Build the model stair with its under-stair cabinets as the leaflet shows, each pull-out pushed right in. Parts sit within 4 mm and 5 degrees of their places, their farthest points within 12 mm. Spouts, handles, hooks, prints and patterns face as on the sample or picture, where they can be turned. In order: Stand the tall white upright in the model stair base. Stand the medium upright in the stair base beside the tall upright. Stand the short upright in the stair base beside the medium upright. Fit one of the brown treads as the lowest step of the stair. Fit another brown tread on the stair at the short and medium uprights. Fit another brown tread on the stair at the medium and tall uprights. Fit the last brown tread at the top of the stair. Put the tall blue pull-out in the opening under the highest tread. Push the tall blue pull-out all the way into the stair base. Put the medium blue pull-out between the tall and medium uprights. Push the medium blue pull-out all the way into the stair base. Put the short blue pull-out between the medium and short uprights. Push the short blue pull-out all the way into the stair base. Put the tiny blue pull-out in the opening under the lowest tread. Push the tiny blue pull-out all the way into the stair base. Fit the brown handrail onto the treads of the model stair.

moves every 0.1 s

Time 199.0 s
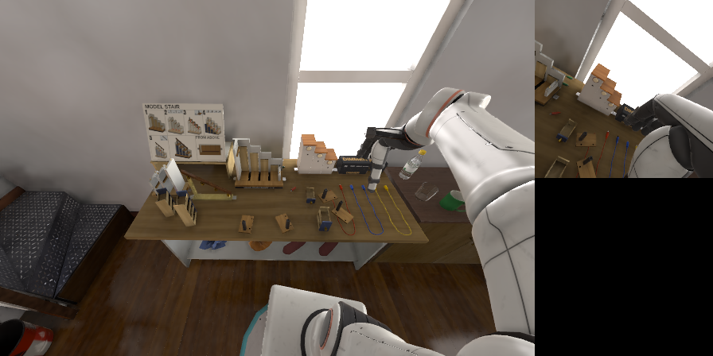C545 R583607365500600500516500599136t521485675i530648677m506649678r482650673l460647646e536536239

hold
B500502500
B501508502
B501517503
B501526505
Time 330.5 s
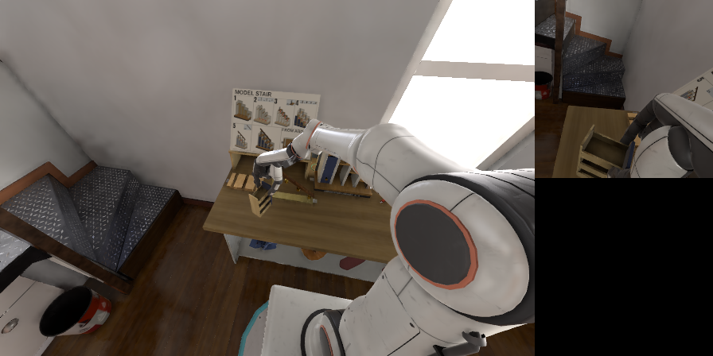C545 R496637368487597481421502562021t521538676i522596677m509564590r486560580l469559572e543535269

R537491488500529497500
R538493489499529496500
R538495491499529496500
R537496493499529497500
R537497494499529497500
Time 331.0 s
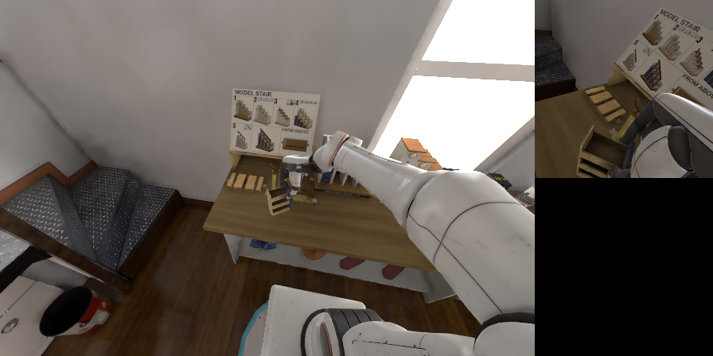C545 R518634363481598490473505596021t521538676i522596677m509564590r486560580l469559572e544535244

R538497495499529497500
R537498497500528498500
R535499499500527498500
R534500500499527497500
R533501501499526497500
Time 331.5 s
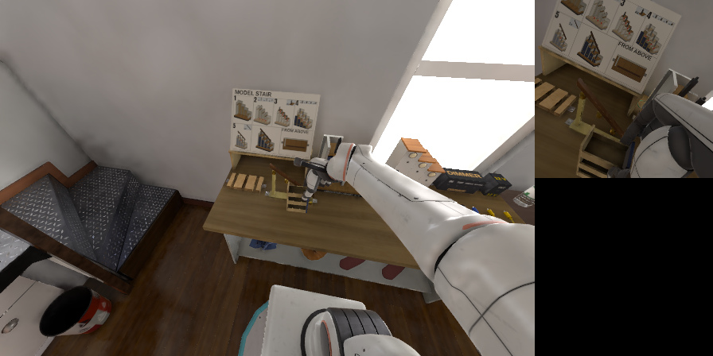C545 R535633363479598499520505598021t521538676i522596677m509564590r486560580l469559572e543537231

R533501502500525498500
R534502502500526498500
R534502504500527497500
R535503506500528497500
R536504508501529497500
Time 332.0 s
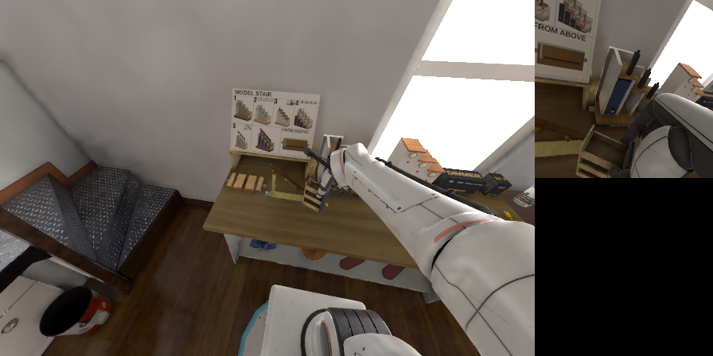C545 R555635365482598511569504573021t521538676i522596677m509564590r486560580l469559572e543537232

R537505509501530497500
R537506512501530497500
R537507516501530497500
R536508519500530497500
R534510523500531497500
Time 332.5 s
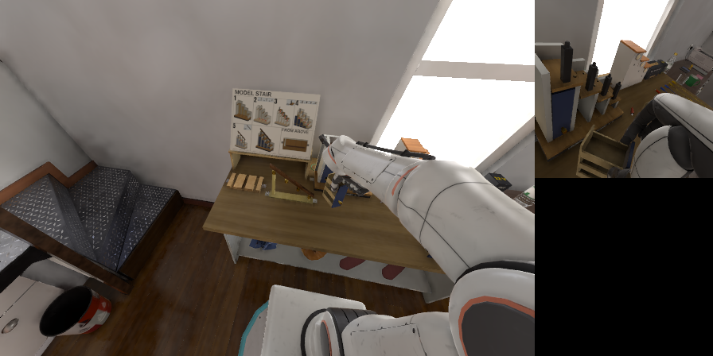C545 R574639374493598520597502524021t521538676i522596677m509564590r486560580l469559572e544534250

R531513529500531497500
R524514532499527497500
R516513531499522498500
R508510523500516498500
R503505511
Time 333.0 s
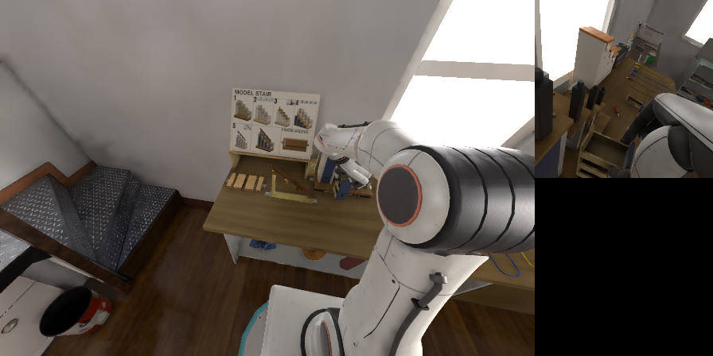C545 R584646387503598520599500485021t521538676i522596677m509564590r486560580l469559572e545538280

hold
hold
R500499499
R499501500501501500500
R498503500502502500500
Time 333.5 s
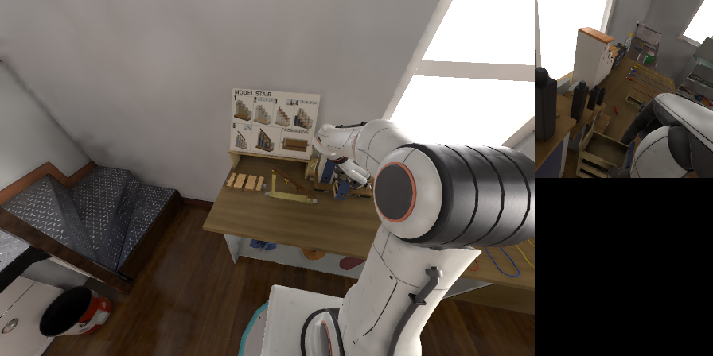C545 R584646388504598521598499483021t521538676i522596677m509564590r486560580l469559572e545539282

R498503504502502499500
R500502510
R502501516
R504500521
R505500523
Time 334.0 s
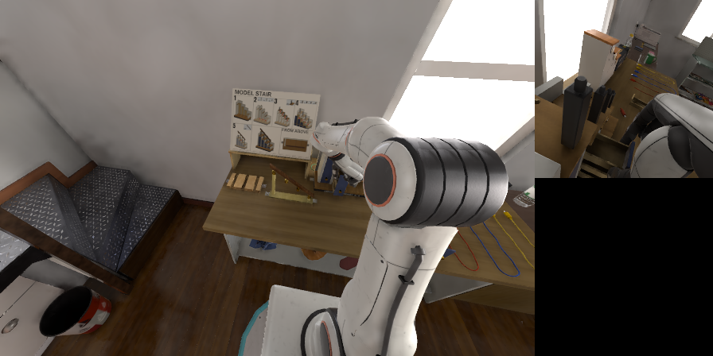C545 R584648396505597522598499481021t521538676i522596677m509564590r486560580l469559572e545541288

R505500522502500500500
R504500517503500500500
R502500510504500500500
R501500505
hold
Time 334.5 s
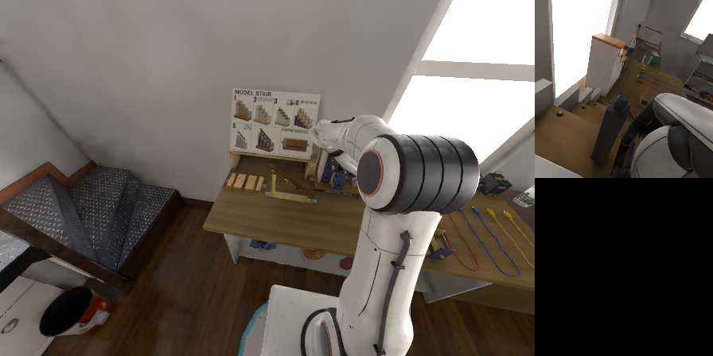C545 R586648403505596526598500481021t521538676i522596677m509564590r486560580l469559572e545544294

R501499500501500499500
hold
R500499499501500500500
hold
hold
R500498499t501512497i501488497
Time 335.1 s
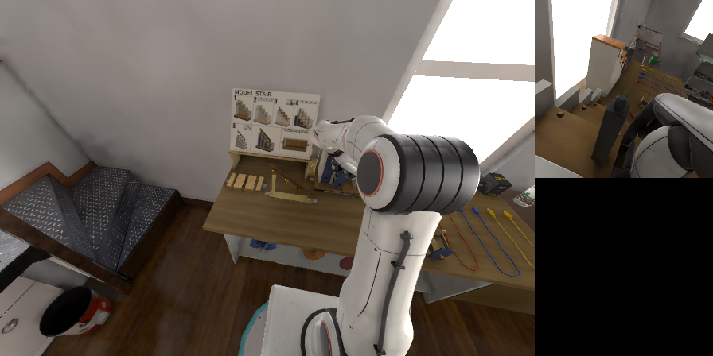C545 R586648404506596527598499481021t521538676i522596677m509564590r486560580l469559572e545544294

R499497499t500501500i500499500
R499497498t500499500i500501500
R500499495t500499500i500501500
R500505486505497499500t500498500i500502500
R499511478511493498500t500498500i500502500
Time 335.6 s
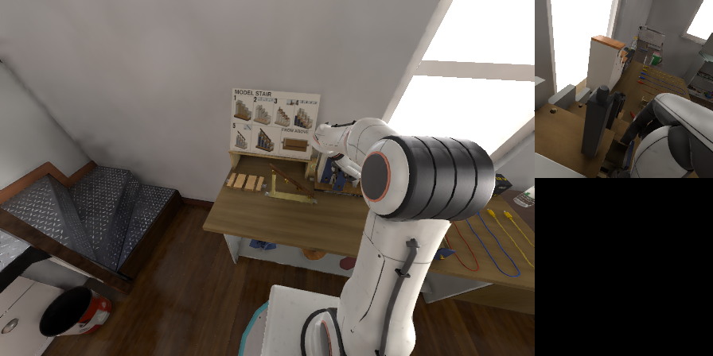C545 R585650400506595532599499484025t521535677i521599678m509564590r486560580l469559572e545542291

R498514473515492498500t500490500i500508500m500499505r500498503l500499502
R498515474516491498500t500492500m500499508r500499505l501497508
R497515476515491498500m500500508r500499505l500498505
R489512481510494499500i500501500m500500508r500498509l501497505
R481507489504498500500m500499507r500498507l501498504
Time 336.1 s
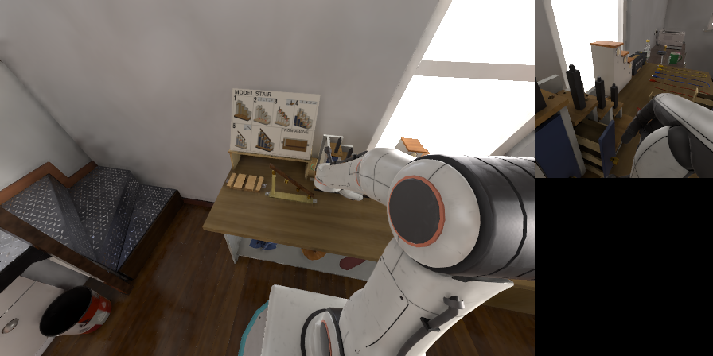C545 R581656390502584554600499498036t521527677i521606678m509563600r486557588l469556579e545537275

R478502499m499499506r500499507l501498504
R480501504
R487500509m500500502l501500502
R496500511r500500501l501501502
R502499513m500500501
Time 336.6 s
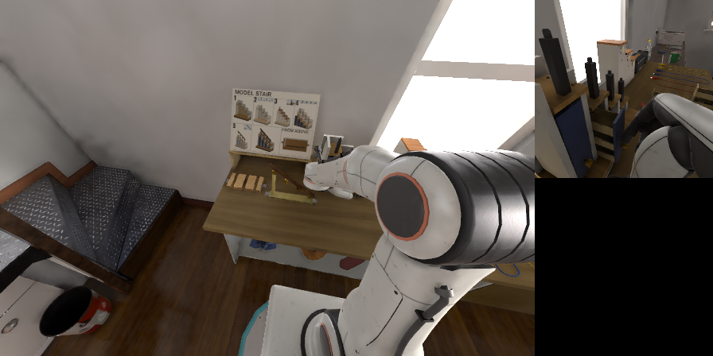C545 R574657394502584554600499498036t521527677i521606678m509562605r486557593l470555584e543537277

R504499515
R504499517l500500501
R504500516
R504499514
R503499513
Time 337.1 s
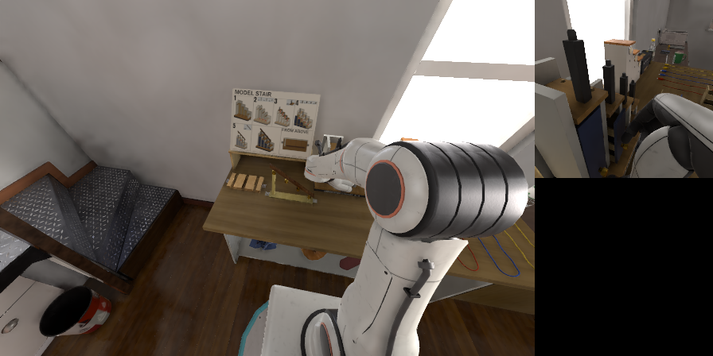C545 R576657402502585553600499498036t521527677i521606678m509562605r486557594l470555585e543539284

R502499511
R502499509
R502498506
hold
hold
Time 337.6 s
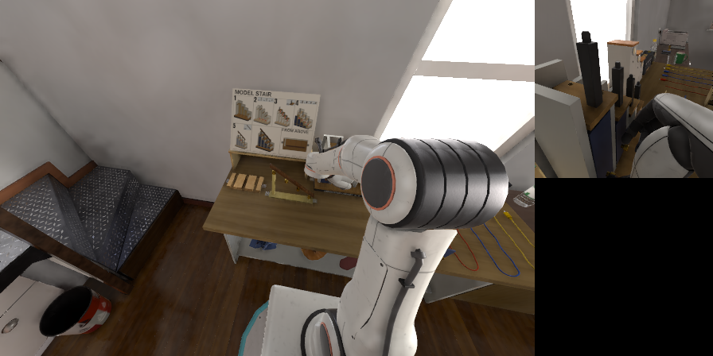C545 R577657406502585553600499497036t521527677i521605678m509562605r486557594l470555585e543541288

R499497493t500496500i501506501
R501495484500500500500i501507501
R513494472499502500500i500505500
R528492465499504501500i500501500
R538491460499505501500
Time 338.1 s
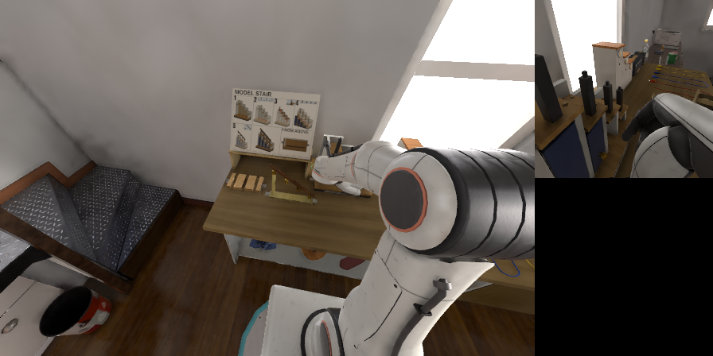C545 R585654394503585553600500494042t521523677i522612678m509562605r486557594l470555585e545538279

R541492457499505501500i500499500
R542492457498506501500
R543492458497507500500
R543493458497507499500
R541494459497507499500
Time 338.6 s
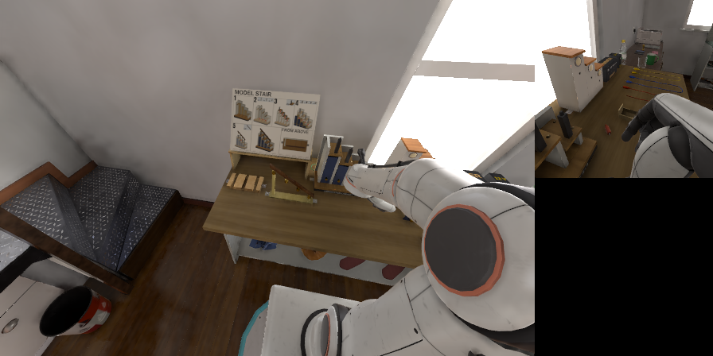C545 R608650371508587549599501483042t521523677i522611678m509562606r486557594l470555585e546535263

R535494466498506499500
R526496474498504499500
R514498486499503499500
R504499495
hold
